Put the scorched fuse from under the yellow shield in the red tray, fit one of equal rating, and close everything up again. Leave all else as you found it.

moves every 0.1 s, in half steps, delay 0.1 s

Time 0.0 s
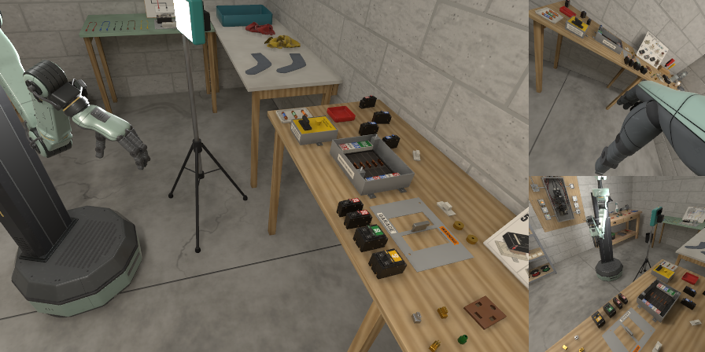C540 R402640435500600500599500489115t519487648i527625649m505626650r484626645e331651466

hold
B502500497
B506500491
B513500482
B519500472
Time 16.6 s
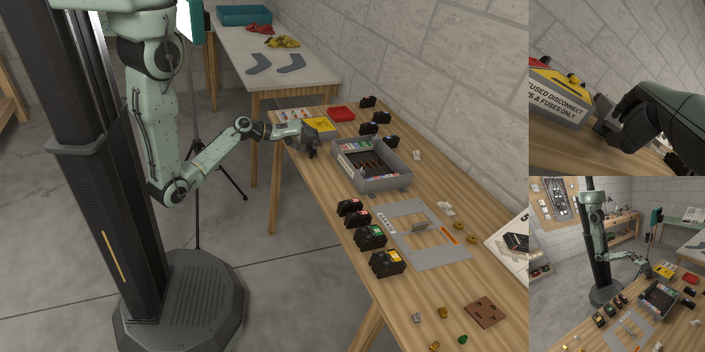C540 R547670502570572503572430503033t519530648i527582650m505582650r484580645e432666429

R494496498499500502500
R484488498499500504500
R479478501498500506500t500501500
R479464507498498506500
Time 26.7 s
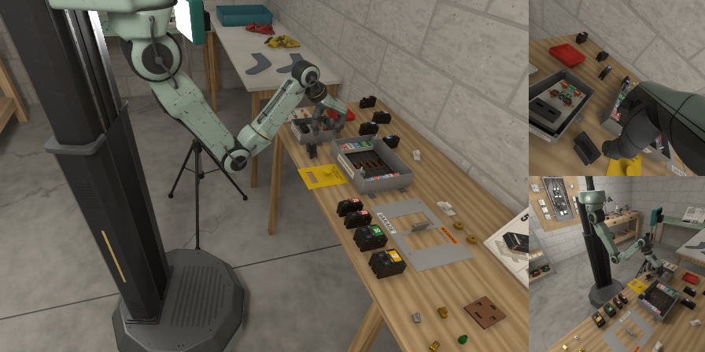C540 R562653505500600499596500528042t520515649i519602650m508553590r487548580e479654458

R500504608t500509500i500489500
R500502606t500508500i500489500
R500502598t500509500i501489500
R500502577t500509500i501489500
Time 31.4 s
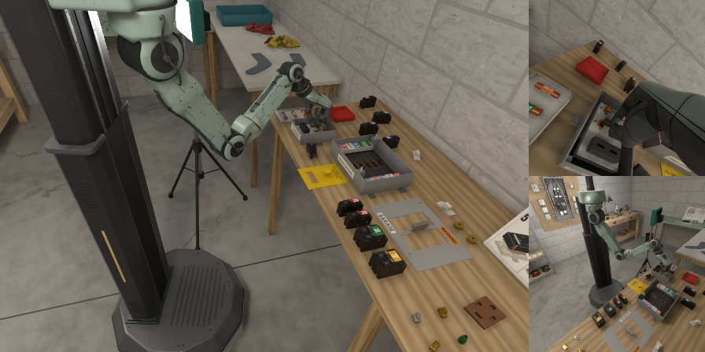C540 R558665536503600501598497521000t518543648i522569650m508554576r487551567e474651472

R541456548502494494500t505523492i503476490
R554472569502492492500t505522493i502478491
R561490579503490490500t505520493i500479491
R567500582503490490500i499480492
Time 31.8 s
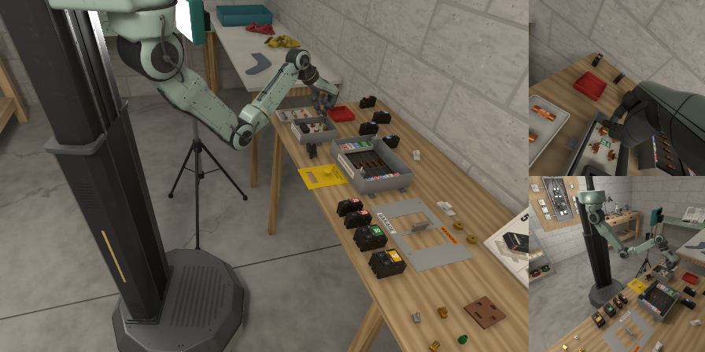C540 R566656546506600502597493525000t518542649i526568651m508554576r487551567e482644480

R566500584505490489500t506520493i501481492
R565498582505490489500t505520493i503482493
R562500577505490489500t505519493
R554510569505492489500
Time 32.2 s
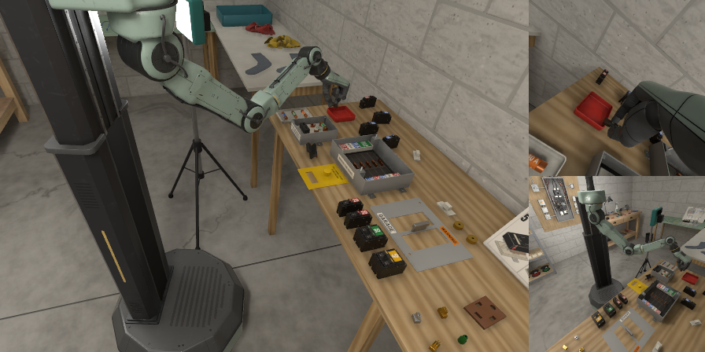C540 R580656564512599504594487532001t520541649i522568650m508554576r487551567e490632490

R546526558505494491500
R535536545504494493500
R520540526
R506536508t502519494i503483494
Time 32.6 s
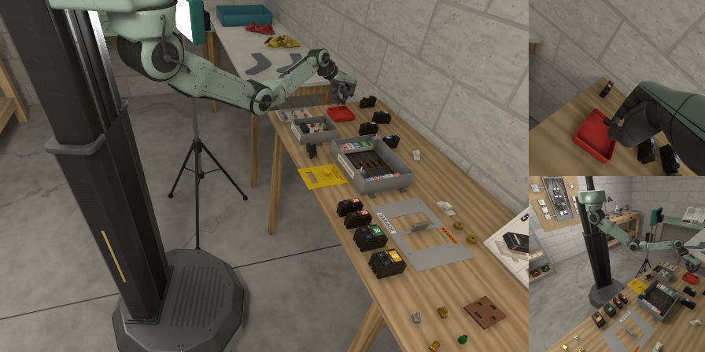C540 R591660577517598506591482536001t521541649i522568650m508554576r487551567e496620496

R500520500
hold
R500500500
hold
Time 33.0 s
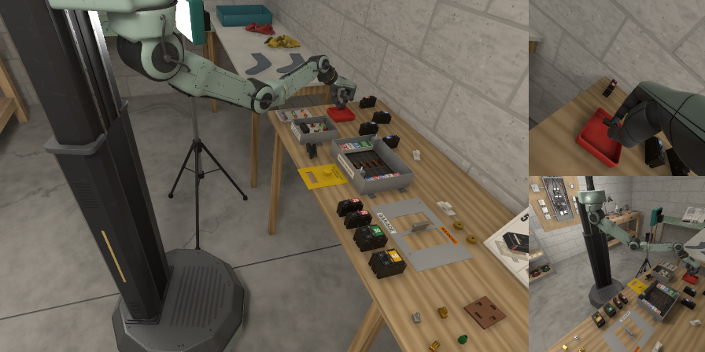C540 R592665578518598507591480537001t520541649i522568650m508554576r487551567e496620497

R498506499
R497522497
R497536495
R497536495
